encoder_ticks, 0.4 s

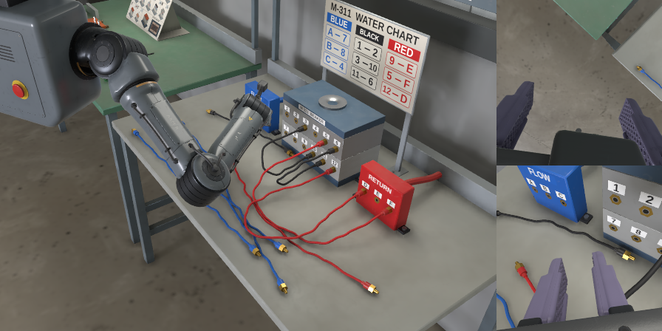R joints -32 48 25 122 -41 -22 -119, 450 -409 959, 76 18 -62, 23 -97 -1, 29. L joints 143 -3 132 71 78 61 -144, 534 396 1315, 0 0 -100, 0 -100 0, 94. Torso joints 463. Base. Camera -764 -975 1771, 72 36 -59, 44 -90 -1
1685,2595,2332,3435,1583,1798,691,29,3672,2014,3553,2859,2933,2741,409,94,463,0,0,2048

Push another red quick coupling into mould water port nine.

1831,2592,2097,3299,1586,1999,451,52,3671,2013,3552,2861,2932,2738,407,94,464,0,0,2048
